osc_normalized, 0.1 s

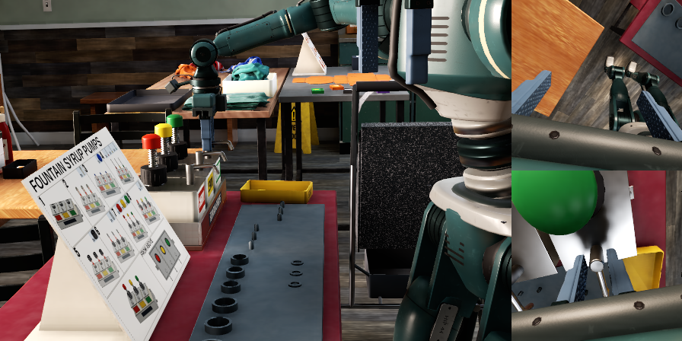R 325 -638 146, 0 -1 -100, -37 -93 1, 26. L 321 340 410, 0 0 -100, 0 -100 0, 110. Base. Camera 679 1116 499, -25 -94 -23, -96 26 -3

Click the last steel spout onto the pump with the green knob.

[-0.003, 0.017, 0.115, 0.000, 0.000, 0.000, 0.52, 0.000, 0.000, 0.000, 0.000, 0.000, 0.000, -1.00, 0.000, 0.000, 0.000]
